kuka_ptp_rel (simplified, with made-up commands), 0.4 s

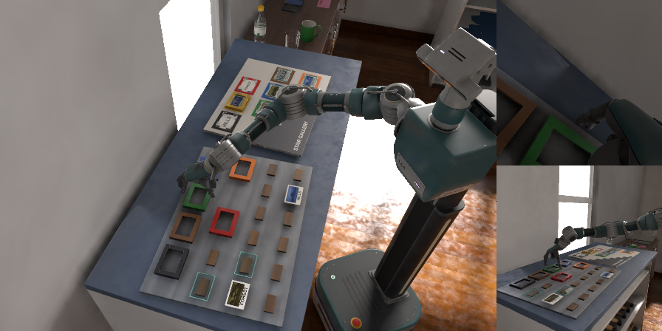R joints 64 44 -68 81 37 -76 69, 670 -277 43, -1 0 -100, 85 -53 -1, 89, tips 15 -5 125, 24 99 127, 7 101 125, -10 40 66, -22 39 59. Torso joints 714. Base. Camera 792 577 1144, -22 -62 -75, -95 32 1

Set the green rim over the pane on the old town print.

PTP_REL {A1 -1.36, A2 -0.56, A3 -0.22, A4 -1.20, A5 -1.03, A6 1.65, A7 0.48}
GRIP(80.4)
SET_thumb({thumb_x 0.0, thumb_y 2.2, thumb_z -0.8})
SET_index({index_x -0.4, index_y 2.1, index_z -0.2})
SET_middle({middle_x -0.1, middle_y -5.9, middle_z 0.0})
SET_base({forward 0.1, left 0.1, turn_left 0.05})
